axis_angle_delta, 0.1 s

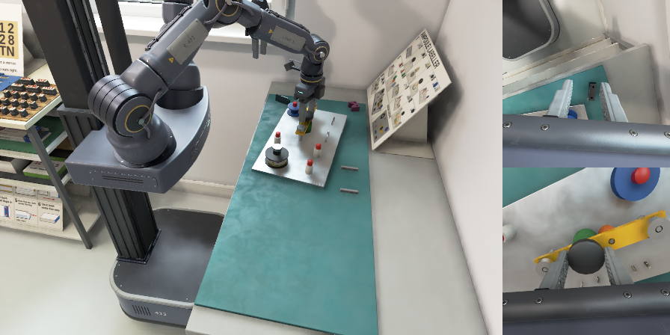R 483 176 85, 0 0 -100, 48 88 0, 46. L 291 402 188, 0 -1 -100, 48 88 -1, 36. Base. Camera 461 -833 714, -12 74 -66, 99 16 0

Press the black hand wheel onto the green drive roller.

right position: 0.1 0.0 0.0; gripper: 6.1
left position: 0.0 0.0 0.0; rotation: 0.96 -0.28 0.00 0.1
base: 0.0 0.0 0.0
